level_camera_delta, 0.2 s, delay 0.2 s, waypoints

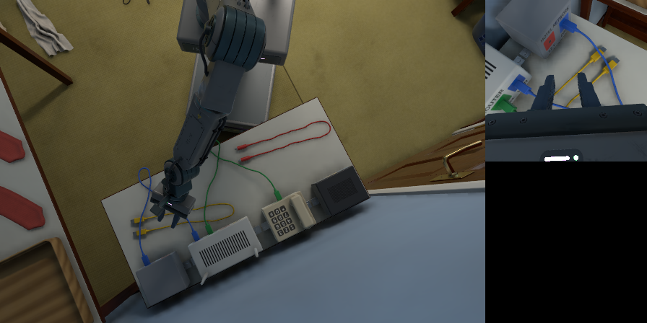R -222 984 -57, -31 73 -61, -90 -1 44, 33. Camera 1938, 0 99 12, 100 0 0

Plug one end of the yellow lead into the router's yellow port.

R458500502498536502500
